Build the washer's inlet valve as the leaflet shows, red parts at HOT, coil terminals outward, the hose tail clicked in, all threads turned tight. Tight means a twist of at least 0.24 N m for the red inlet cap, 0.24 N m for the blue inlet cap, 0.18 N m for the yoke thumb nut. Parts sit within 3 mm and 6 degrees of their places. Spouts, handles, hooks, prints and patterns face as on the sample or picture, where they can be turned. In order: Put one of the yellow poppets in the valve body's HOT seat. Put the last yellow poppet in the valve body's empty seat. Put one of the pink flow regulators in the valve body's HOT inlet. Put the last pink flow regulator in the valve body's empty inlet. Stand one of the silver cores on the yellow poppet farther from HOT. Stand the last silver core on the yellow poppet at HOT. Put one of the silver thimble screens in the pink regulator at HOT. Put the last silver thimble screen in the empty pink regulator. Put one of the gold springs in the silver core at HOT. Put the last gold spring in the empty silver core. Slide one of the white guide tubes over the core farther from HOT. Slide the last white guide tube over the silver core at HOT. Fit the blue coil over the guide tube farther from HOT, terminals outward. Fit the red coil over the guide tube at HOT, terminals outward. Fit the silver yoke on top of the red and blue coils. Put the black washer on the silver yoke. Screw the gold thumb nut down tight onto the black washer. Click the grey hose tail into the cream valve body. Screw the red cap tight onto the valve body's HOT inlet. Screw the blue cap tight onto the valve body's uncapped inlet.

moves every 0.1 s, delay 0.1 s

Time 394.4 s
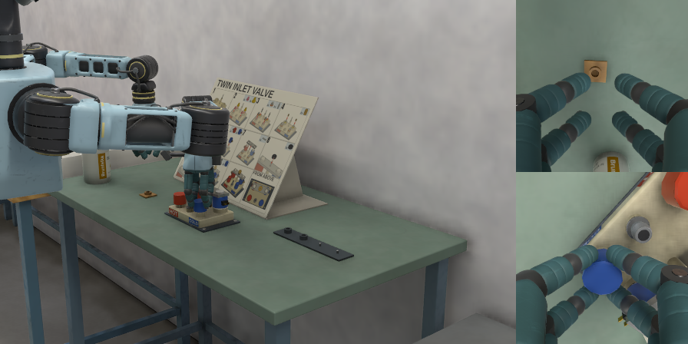C516 R464630652500600500516500599005t519490631i519511631m481511631r481490631e473570576 L425613708500600500424500435018t518517631i519483631m481483631r481517631e349555718

R500500499500524500500
R500500499500543500500
R500500499500557500500
R500500499500567500500t499508497i501489495m501488495r501511495
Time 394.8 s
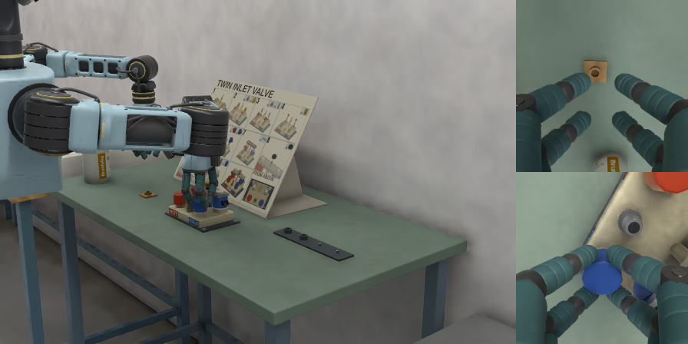C516 R464630652500600500543500590005t519489631i519511631m481511631r481490631e473570576 L425613708500600500424500435018t518517631i519483631m481483631r481517631e349555718

R500500499500572500500t499509496i501487494m501486494r501513494
R500500499500573499500t499510495i501486493m501485493r501514493
R500500499500574499500t500511495i501485493m501484493r501515493
R500500499500574499500i501485494m501484493r501515494
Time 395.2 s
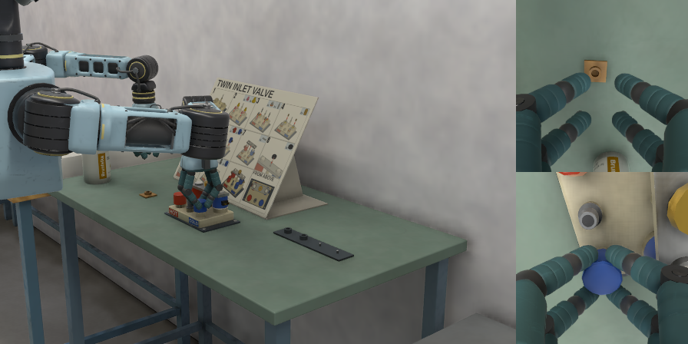C516 R464630652500600500594500535005t518489631i519511630m481511631r481490630e473571576 L425613708500600500424500435018t518517631i519483631m481483631r481517631e349555718

R500500499500574500500i501486494m501484493r501514494
R500500499500574500500i501486494m501484493r501514494
R500500499500574500500i501486493m501485493r501514493
R500500499500574499500i501486493m501485493r501515493
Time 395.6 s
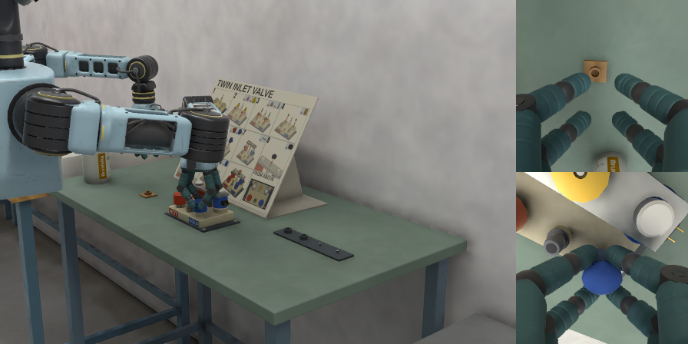C516 R464630652500600500590500456004t519490631i519510630m481511631r481490631e472573576 L425613708500600500424500435018t518517631i519483631m481483631r481517631e349555718

R500500499500574499500i501486493m501484493r501515493
R500500499500574499500i501486493m501484493r501514493
R500500499500574500500i501486494m501484493r501514494
R500500498500574500500t499510496i501486494m501484493r501514494
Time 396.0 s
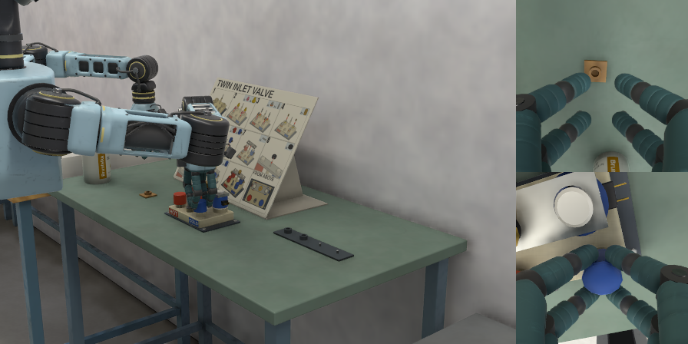C516 R464630652500600500530500405004t519490631i519510630m481511631r481490630e472574576 L425613708500600500424500435018t518517631i519483631m481483631r481517631e349555718

R500500498500574500500i501486494m501484493r501514494
R500500498500574499500i501486493m501484493r501514493
R500500498500574499500i502486493m502484493r502515493
R500500498500574500500i502486493m502484493r502515493
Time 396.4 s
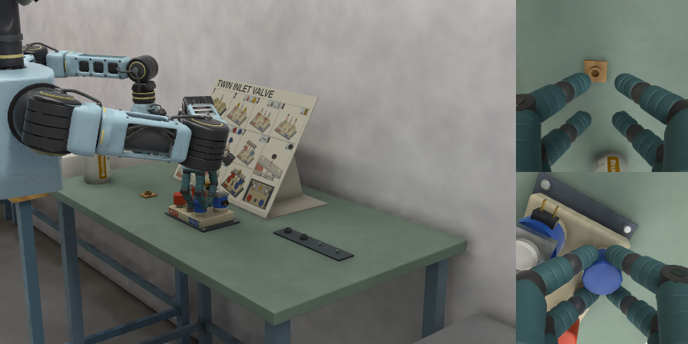C516 R464630652500600500461500408004t519490631i519510630m481511631r481490631e472576575 L425613708500600500424500435018t518517631i519483631m481483631r481517631e349555718

R500500498500574500500i502486493m502484492r502514493
R500500498500574500500i502486493m502484492r502514493
R500500498499574500500i502486493m502484492r502514493
R499500498500574500500i502486494m502484493r502514494
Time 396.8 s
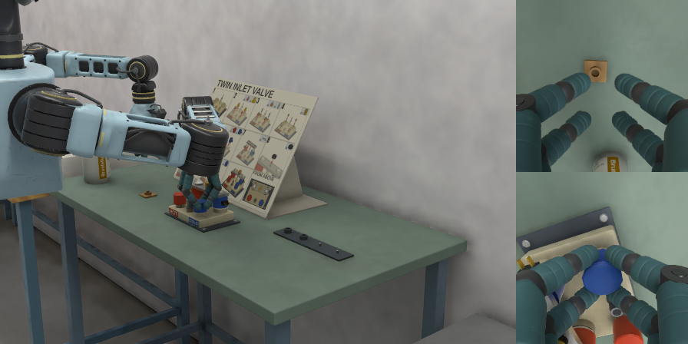C516 R465630652500600500403500475004t519490631i519510630m481511631r481490630e471578575 L425613708500600500424500435018t518517631i519483631m481483631r481517631e349555718

R499500498500574500500i502486494m502484493r502514494
R499500498500574500500i502486494m502484493r502514494
R499500499500572500500i502486493m502484492r502514493
R499500499500563500500i502486493m502484492r502514493
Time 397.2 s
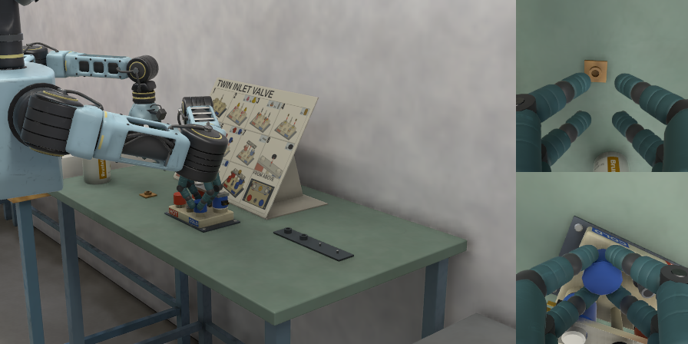C516 R465630652500600500415500553004t519490631i519510630m481511631r481490630e471581575 L425613708500600500424500435018t518517631i519483631m481483631r481517631e349555719

R499500499500550500500i502486493m502484492r502514493
R499500499500532500500i502486494m502484493r502514494
R499499499500517500500i502486494m502484493r502514494
Ri502486494m502484493r502514494
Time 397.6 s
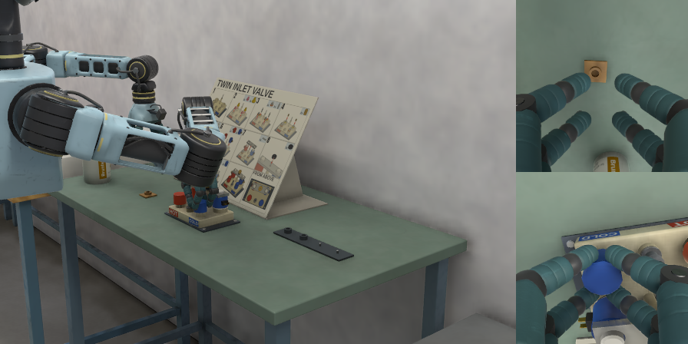C516 R464630652500600500453500588004t519490631i519510630m481511630r481490630e470583575 L425613708500600500424500435018t518517631i519483631m481483631r481517631e349555718

Rt499509497i502488495m502487494r502512495
Rt499507498i502490496m502489496r502510496
Ri502490496m502489496r502510496
Rt499506498i501493497m501492497r501508497
Rt500502499i501497499m501497499r501503499
R500499498t500499500i500501500m500501500r500499500
R500497498t500497500i500503500m500503500r500497500
R500495498500498500500t500495500i500505500m500504500r500496500
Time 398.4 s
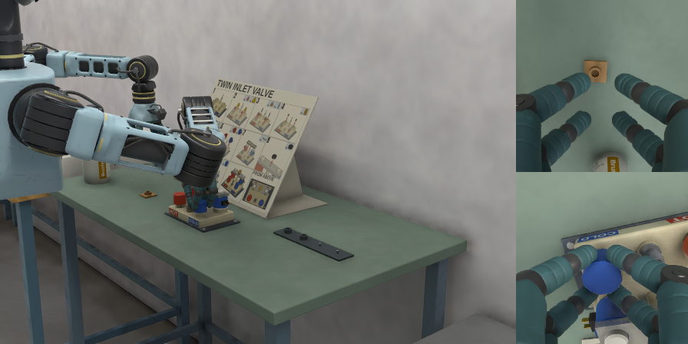C516 R464630652500600500456500590006t519489631i519511631m481512631r481489631e470583576 L425613708500600500424500435018t518517631i519483631m481483631r481517631e349555718

R500491499500489500500
R499488499500476500500m500503500r500497500
R499490499500458500500
R499494499500443500500m500500499
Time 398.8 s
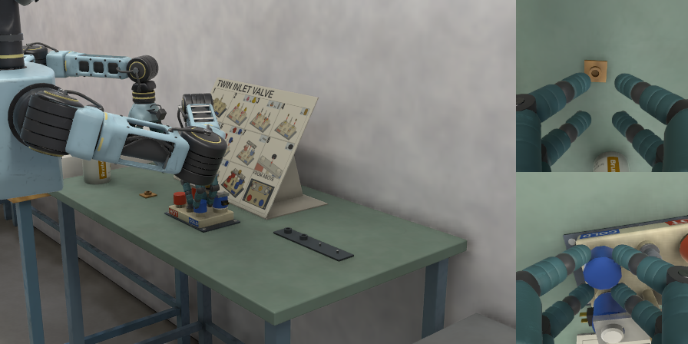C516 R465628652500600500447500585016t519484631i519516631m481516631r481485631e470582576 L425613708500600500424500435018t518517631i519483631m481483631r481517631e349555718

R500497499500433501500m500500499r500499500
R500499499500428500500m500501500r500499500
R500499499500426500500m500501501
R500499499501425500500r500499500
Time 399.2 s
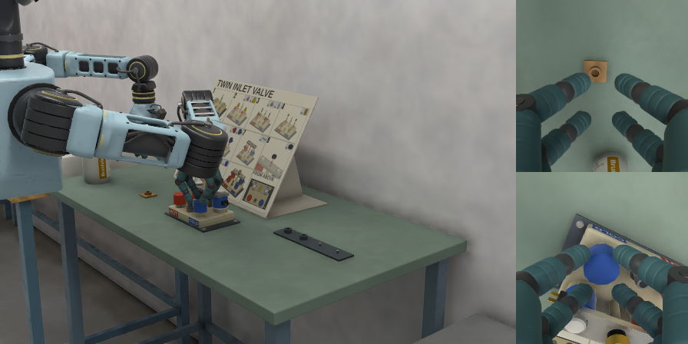C516 R464626652500600500410500543017t519483631i519516631m481516630r481484631e471579576 L425613708500600500424500435018t518517631i519483631m481483631r481517631e349555718

R500500498500425501500
R500499498500425501500
R500500498500425500500
R500499499501425500500
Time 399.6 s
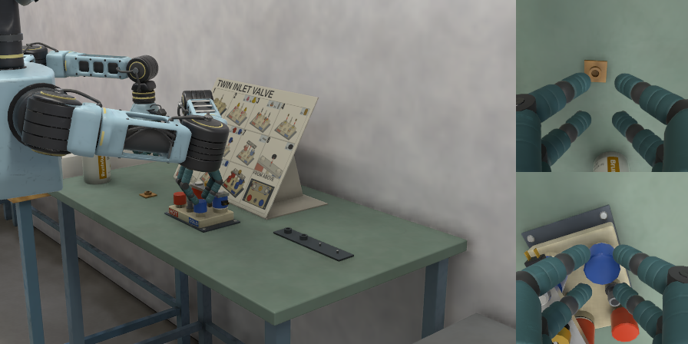C516 R464626652500600500407500464017t519483631i519516631m481517631r481483631e472576576 L425613708500600500424500435018t518517631i519483631m481483631r481517631e349555718

R500499499501425500500
R499499499500425500500
R499499498500425500500
R500500499500425500500
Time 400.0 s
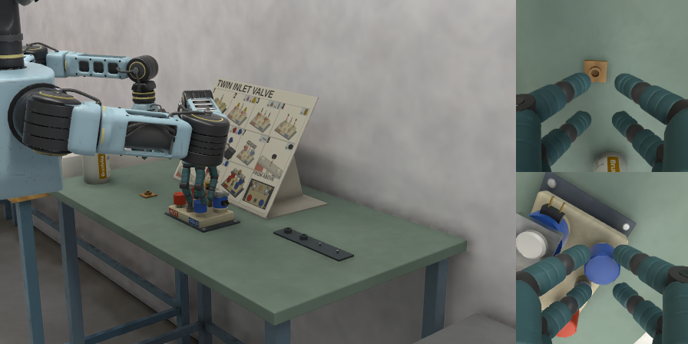C516 R465626652500600500473500404017t519483631i519516631m481517631r481483631e472574575 L425613708500600500424500435018t518517631i519483631m481483631r481517631e349555718

R500500499500425501500
R500500499500425501500
R500499498501425500500
R500499498501425500500
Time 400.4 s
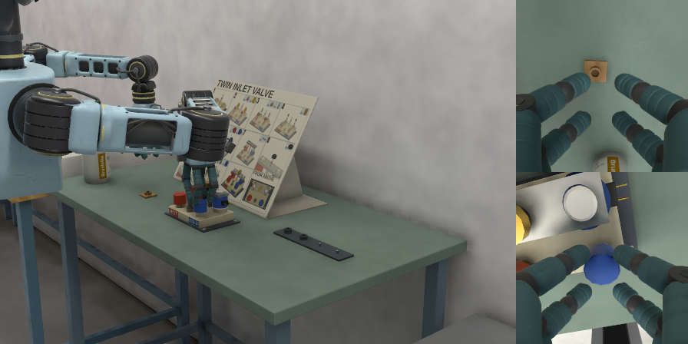C516 R464627652500600499543499410017t519483631i519516631m481517631r481483631e473572576 L425613708500600500424500435018t518517631i519483631m481483631r481517631e349555718

R499499498501425500500
R499499499500425501500
R499499499500425500500
R500499499500425500500
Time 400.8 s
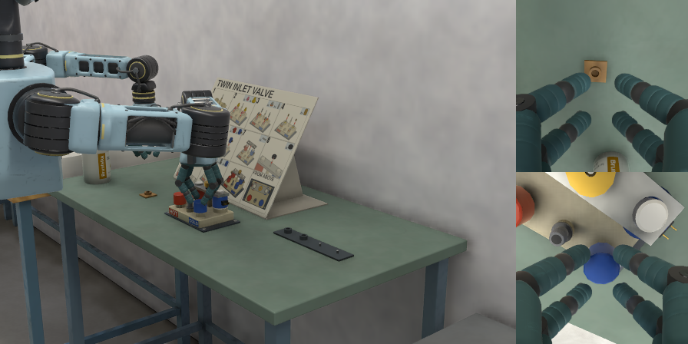C516 R464626651500600500598500480017t519483631i519516631m481517631r481483631e473570575 L425613708500600500424500435018t518517631i519483631m481483631r481517631e349555718

R500500499500425500500
R500500499500425501500
R500500499500425501500
R500500499500427501500
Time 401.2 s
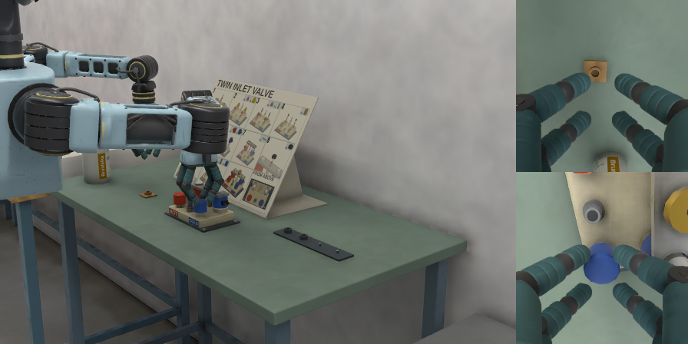C516 R465627652500600500581500558017t519483631i519516631m481517631r481483631e473569576 L425613708500600500424500435018t518517631i519483631m481483631r481517631e349555718

R500503499500437500500
R499505499500450500500
R499505498500468500500
R499503498500483500500
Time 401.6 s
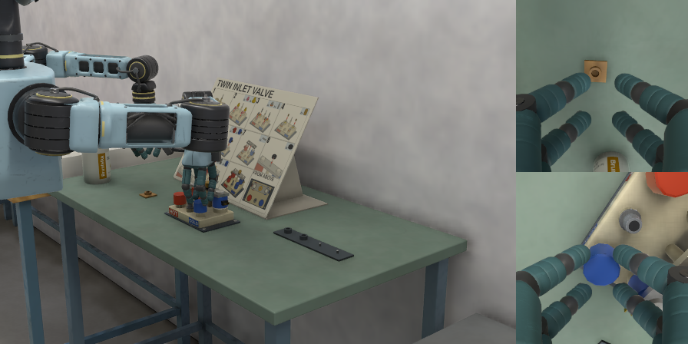C516 R465627652500600500529500596017t519483631i519516631m481517631r481483631e473568576 L425613708500600500424500435018t518517631i519483631m481483631r481517631e349555718

hold
R500500499
hold
hold
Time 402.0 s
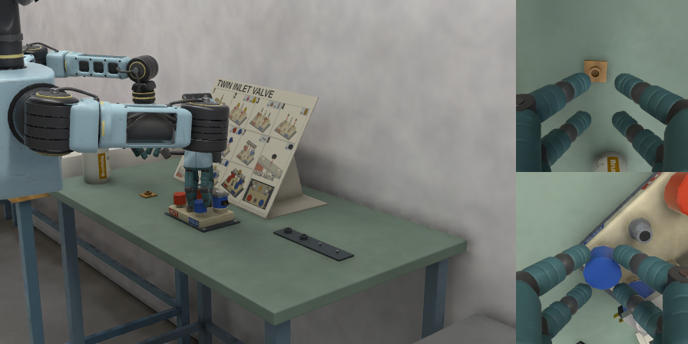C516 R464628652500600500508500600017t519483631i519516631m481517631r481483631e473568576 L425613708500600500424500435018t518517631i519483631m481483631r481517631e349555718

R500501499t500506500i500495500m500494500r500505500
hold
R500502499t500506500i500495500m500494500r500505500
R500501499501502500500t500500499i500501500m500499499
R500501499500511500500t500506497i500493497m500492496r500507497
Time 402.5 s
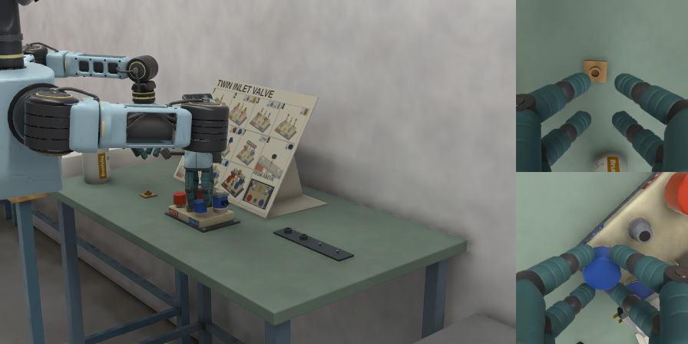C516 R465629652500600500508500600011t519487632i519514631m481514632r481486631e473568576 L425613708500600500424500435018t518517631i519483631m481483631r481517631e349555718

R500501499500524500500t500510495i500486494m500486493r500513494
R500500499500542500500t500514494i500481491m500481491r500517491
R500500499500558500500t500509497i500488495m500488495r500511495
R499499498500568500500t499508497i500488495m500488495r500511495
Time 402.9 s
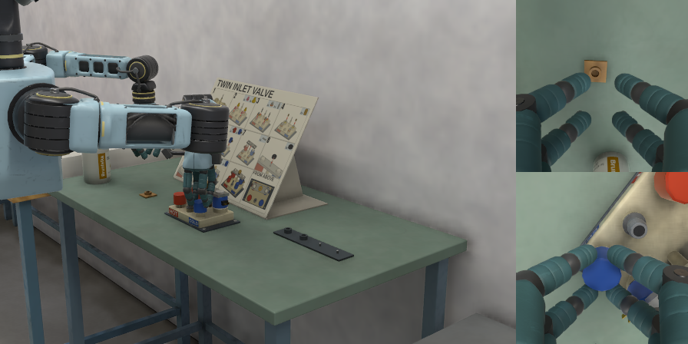C516 R465629652500600500529500596006t519489630i519512630m481510630r481489630e473569576 L425613708500600500424500435018t518517631i519483631m481483631r481517631e349555718

R499499498500572499500t499509497i500487495m500488495r500512495e499507500
R499499499500574499500t499510496i500485494m500486494r500514494
R499499499500575499500t499511495i500484493m500485493r500515493
R499500499500575499500
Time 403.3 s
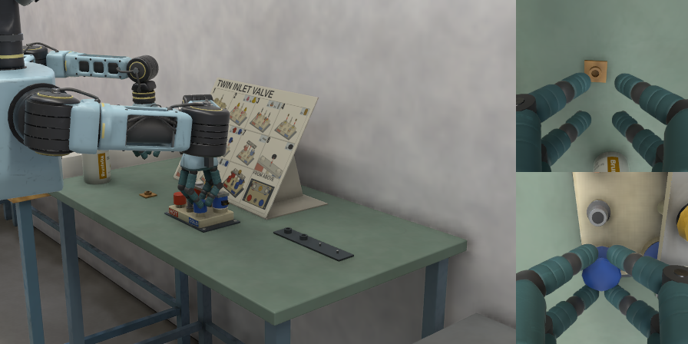C516 R465629652500600500587500549006t520490630i519512630m481510630r481490630e473571576 L425613708500600500424500435018t518517631i519483631m481483631r481517631e349555718

R499500499500575500500
R500499499500575500500
R500499499500575500500
R500499499500575499500
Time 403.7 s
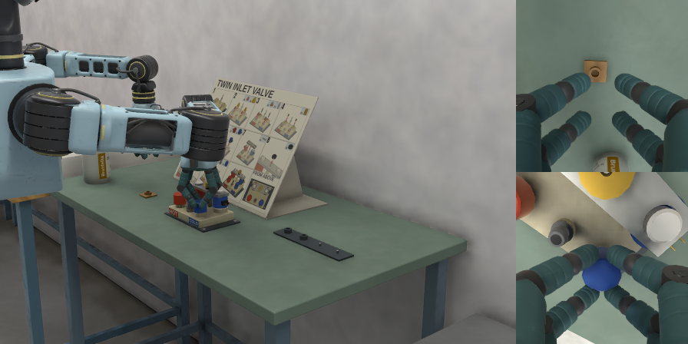C516 R464629652500600500595500470005t520490630i519511630m481509630r481490630e473572575 L425613708500600500424500435018t518517631i519483631m481483631r481517631e349555718

R500499499500575499500
R500499499500575499500
R500499499500575500500
R500499499500575500500
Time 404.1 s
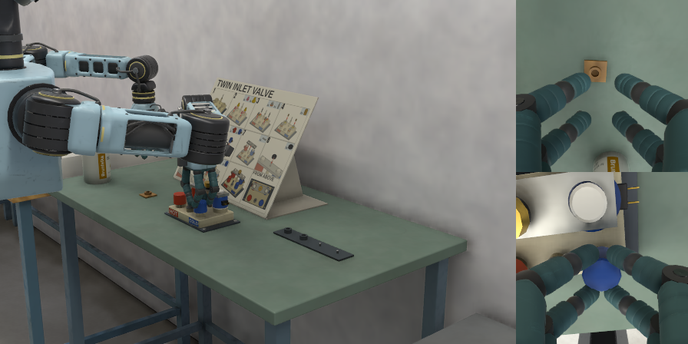C516 R464629652500600500543500410005t520490630i519511630m481509630r481490630e472574575 L425613708500600500424500435018t518517631i519483631m481483631r481517631e349555718

R500500499500575500500
R500500499500575500500
R500499499500575500500e497510501
R500499499500575500500
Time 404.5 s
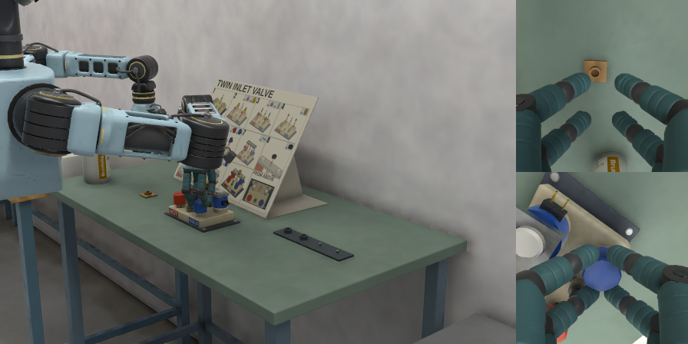C516 R464629652500600500463500407005t520490630i519511630m481509630r481490630e472576575 L425613708500600500424500435018t518517631i519483631m481483631r481517631e349555718

R500499499500575500500
R500500498500575500500
R500499498500575500500
R500499498499575500500
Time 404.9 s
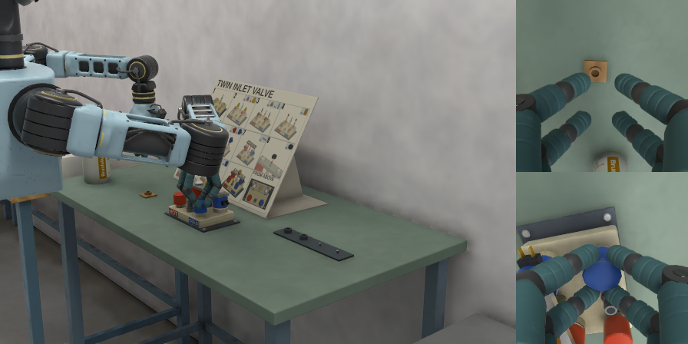C516 R464629652500600500407500463005t520490630i519511630m481509630r481490630e471579575 L425613708500600500424500435018t518517631i519483631m481483631r481517631e349555718

R500499498499575500500
R500499498500575500500
R500499498500573499500
R500499498500563499500
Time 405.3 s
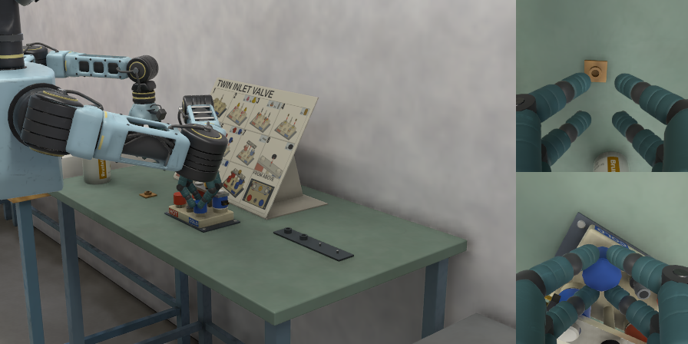C516 R465629652500600500410500543005t520490630i519511630m481509630r481490630e470581576 L425613708500600500424500435018t518517631i519483631m481483631r481517631e349555718

R499499499500551500500
R500499499500533500500
hold
Rt499508497i500487494m500488494r500512495
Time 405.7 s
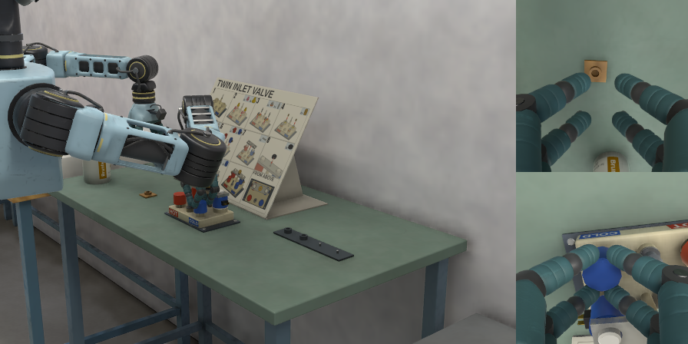C516 R465629652500600500450500587005t520490630i519511630m481509630r481490630e469583576 L425613708500600500424500435018t518517631i519483631m481483631r481517631e349555718

Rt499506498i500489496m500490496r500509497
Rr500509496
hold
Ri500489495
hold
Rt499506497i500490495m500491496r500508496
R499499498t499501499i500496498m500498498r500503498
R499497498t499495500i500503500m500505500r500496500
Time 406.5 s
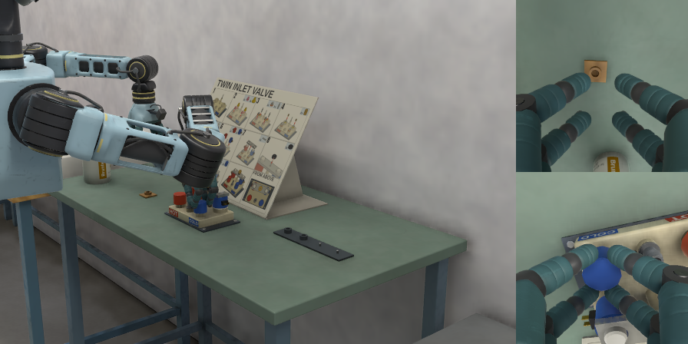C516 R465629652500600500456500590006t520490630i519512630m481510630r481489630e469584576 L425613708500600500424500435018t518517631i519483631m481483631r481517631e349555718

R499496498t499494501i500505501m500507501r500494501
R499494499500494500500t499494501m500506501r500494501
R499493499500483500500i500504500m500505501r500495501
R499494499500467500500i500502500r500498500
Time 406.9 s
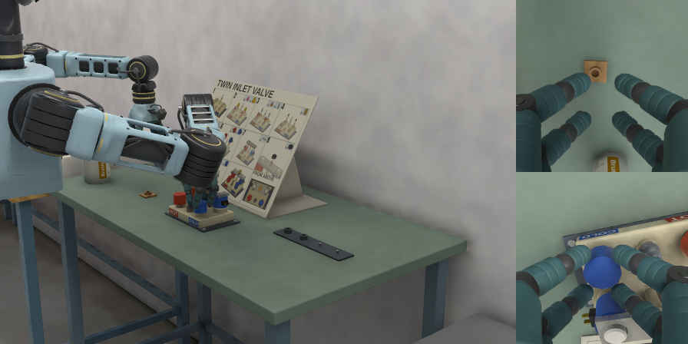C516 R464628652500600500453500588017t519483631i519516631m481516631r481484631e469583576 L425613708500600500424500435018t518517631i519483631m481483631r481517631e349555718

R500496499500451500500t500501500i500501500m500501500
R500498499500439500500t500501500i500499500m500499500r500501500
R500499498500432500500m500499500
R500499498500428500500
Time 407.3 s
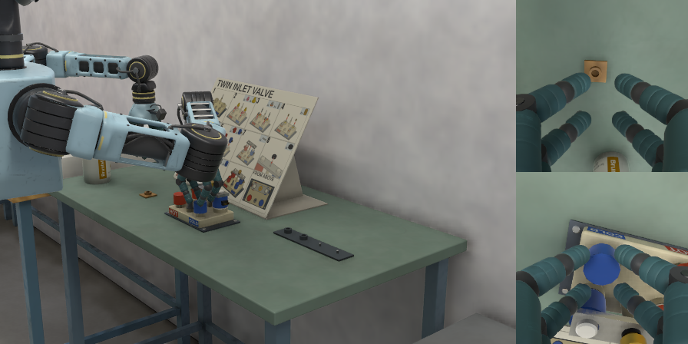C516 R464627652500600500415500553018t518483631i519517631m481518631r481483631e470581576 L425613708500600500424500435018t518517631i519483631m481483631r481517631e349555718

R500499498500427501500
R500499499500427501500
R500499499500427501500
R500499499501427500500
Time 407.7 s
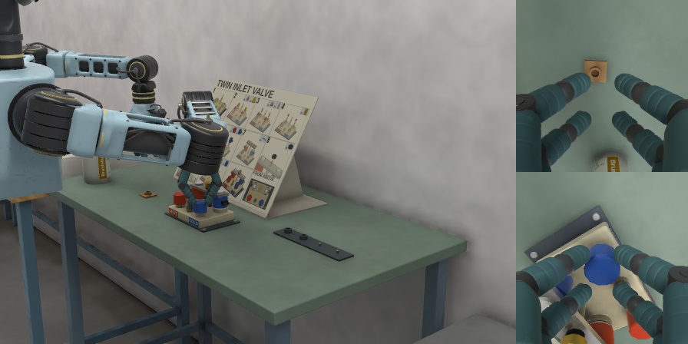C516 R464627652500600499403500476017t518483631i519517631m481517631r481483631e471578576 L425613708500600500424500435018t518517631i519483631m481483631r481517631e349555718

R500499499501427500500
R499500498501427500500
R499500498500427500500
R500499499500427500500
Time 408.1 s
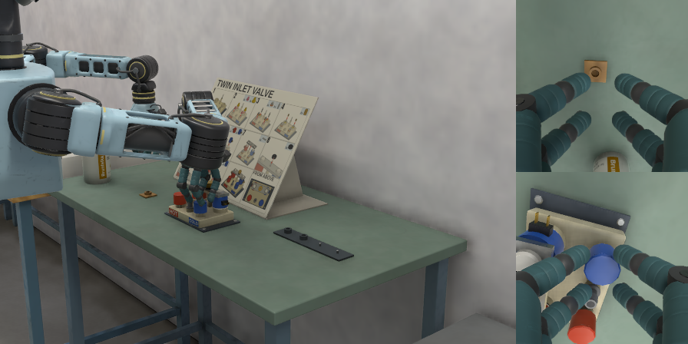C516 R465627652500600500449500414017t518483631i519517631m481517631r481483631e472575575 L425613708500600500424500435018t518517631i519483631m481483631r481517631e349555718

R500499499500427500500
R500499499500427500500
R500499499500427500500
R499500498500427501500
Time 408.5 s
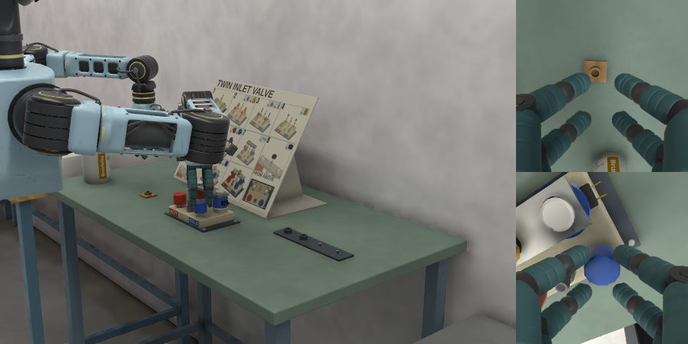C516 R465627652500600500517500401017t518483631i519517631m481517631r481483631e472573576 L425613708500600500424500435018t518517631i519483631m481483631r481517631e349555718

R499500498500427501500
R500499498501427501500
R500499499501427501500
R500499499501427500500
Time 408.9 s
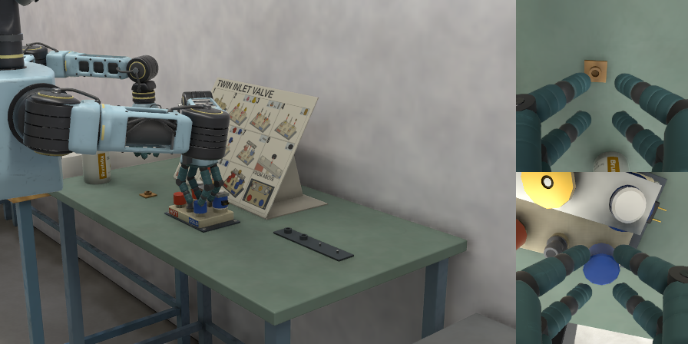C516 R465627652500600500588500452017t518483631i519517631m481517631r481483631e473571576 L425613708500600500424500435018t518517631i519483631m481483631r481517631e349555718

R499500499500427500500
R499499499500427500500
R499499499500427500500
R500501499500433500500
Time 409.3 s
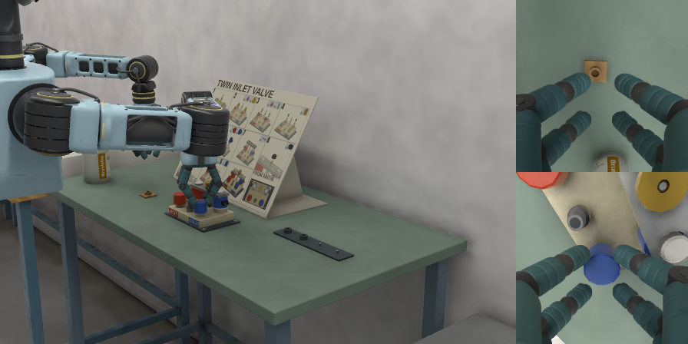C516 R464627652500600500596500529017t518483631i519517631m481517631r481483631e473570576 L425613708500600500424500435018t518517631i519483631m481483631r481517631e349555718

R500505498500443501500
R500506498500459501500
R500505499
R500503499500489500500
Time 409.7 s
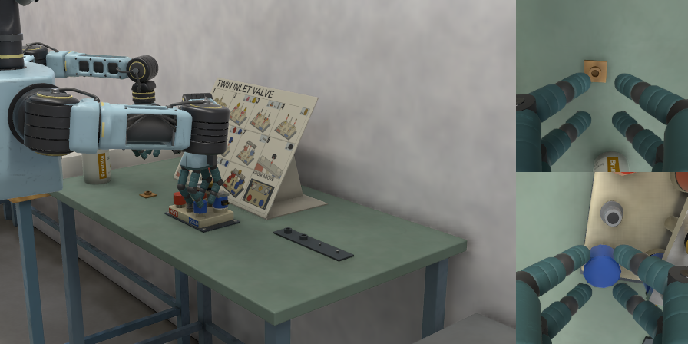C516 R464628652500600500563500578017t518483631i519517631m481517631r481483631e473569576 L425613708500600500424500435018t518517631i519483631m481483631r481517631e349555718

hold
hold
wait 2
Rt500506500i500495500m500495500r500505500
R499500499
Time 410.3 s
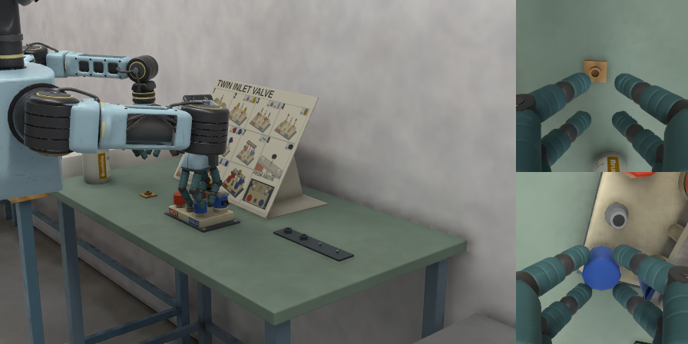C516 R465629652500600500558500581017t518483631i519517631m481517631r481483631e473569576 L425613708500600500424500435018t518517631i519483631m481483631r481517631e349555718

Rt500506500i500495500m500495500
R500500499501502500500t500500499i500500499m500495500r500499500
R500500499500511500500t500505497i500493497m500493497r500506497
R500500499500524500500t500510495i500487494m500487494r500513494
